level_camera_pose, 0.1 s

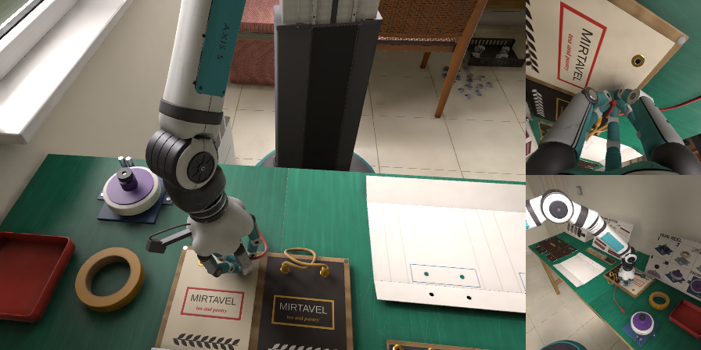R -62 578 306, 20 98 -6, 56 -7 82, 5, tips 0 -10 146, 10 -3 147, 6 9 147, -6 9 147, -11 -3 146. Base. Camera 615, -3 76 65, 100 3 0
R484645327520598494556493582005t500500500i500500500m500500500r500500500l500500500 B500500500

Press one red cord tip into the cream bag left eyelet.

R485646326520598495556493582034t500527479i463511466m477468464r523467464l536511467
